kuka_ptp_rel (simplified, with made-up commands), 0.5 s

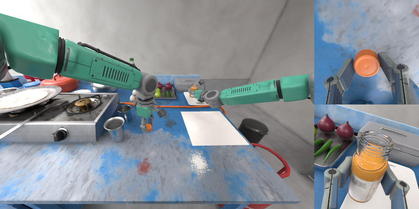R joints 113 52 41 92 -11 36 127, 734 -454 926, 98 -4 -21, -4 -100 0, 38. L joints 123 -12 51 76 -41 -62 112, 491 -77 893, 0 0 -100, -76 64 0, 38. Torso joints 220. Base. Head -15 32. Camera 131 -27 1245, 82 -22 -53, -26 -97 0

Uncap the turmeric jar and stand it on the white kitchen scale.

R: PTP_REL {A1 -7.25, A2 -4.19, A3 2.39, A4 -17.26, A5 0.64, A6 -4.81, A7 3.85}
R: GRIP(29.0)
L: PTP_REL {A1 -3.55, A2 -0.81, A3 -1.30, A4 0.17, A5 -2.65, A6 2.84, A7 -5.50}
L: GRIP(28.4)
